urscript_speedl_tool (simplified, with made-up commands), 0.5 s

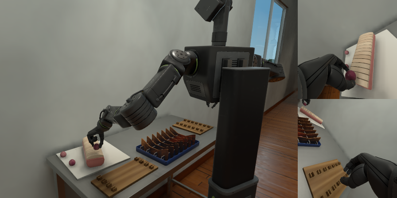R 469 380 1435, -25 97 8, -92 -26 30, 15, tips 13 26 105, 18 54 105, 4 53 105, -11 54 102, -24 55 91. L -252 450 906, 0 100 0, 94 0 -34, 16, tips 13 -20 105, 13 -59 105, 5 -37 54, -8 -34 49, -18 -34 44. Base. Camera 572, 0 23 97, 100 -2 0

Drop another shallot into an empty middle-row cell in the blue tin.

right: speedl(in_tool([0.000, 0.000, 0.000, 0.00, 0.00, 0.00]), a=5)
right: rq_move(207)
right: set_thumb([0.000, 0.000, 0.000])
right: set_index([0.000, 0.000, 0.000])
right: set_middle([0.000, 0.000, 0.000])
right: set_ring([0.000, 0.000, 0.000])
right: set_little([0.000, 0.000, 0.000])
left: speedl(in_tool([0.178, 0.147, 0.004, 0.00, -0.02, 0.54]), a=5)
left: rq_move(254)
left: set_thumb([0.000, 0.000, 0.000])
left: set_index([0.000, 0.000, 0.000])
left: set_middle([0.000, 0.000, 0.000])
left: set_ring([0.000, 0.000, 0.000])
left: set_little([0.000, 0.000, 0.000])
set_base([0.000, 0.000, 0.000])
